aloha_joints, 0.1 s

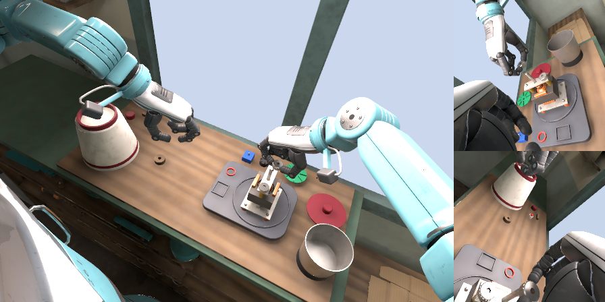R joints 105 39 -102 86 125 -57 -50, 524 -125 194, -1 1 -100, 7 100 1, 9, tips 18 30 107, 18 63 108, 6 45 63. L joints 100 43 -84 131 71 -66 43, 405 63 235, 0 0 -100, -67 75 0, 4, tips 17 -33 106, 18 -61 108, 6 -43 74. Torso joints 295. Base. Camera 165 -236 657, 53 37 -76, 63 -78 7
[1.743, 0.759, -1.468, 2.280, 1.248, -1.159, 0.759, 0.05, 0.017, -0.033, 0.106, 0.018, -0.061, 0.108, 0.006, -0.043, 0.074, 1.832, 0.683, -1.782, 1.493, 2.179, -0.988, -0.879, 0.09, 0.018, 0.030, 0.107, 0.018, 0.063, 0.108, 0.006, 0.045, 0.063, 0.295, 0.000, 0.000, 0.000]

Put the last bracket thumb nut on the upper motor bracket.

[1.739, 0.757, -1.470, 2.278, 1.244, -1.156, 0.758, 0.05, 0.017, -0.033, 0.106, 0.018, -0.061, 0.108, 0.006, -0.043, 0.074, 1.746, 0.542, -1.738, 1.245, 2.228, -1.075, -1.080, 0.00, 0.018, 0.036, 0.104, 0.019, 0.055, 0.104, 0.006, 0.045, 0.064, 0.296, 0.000, 0.000, 0.000]
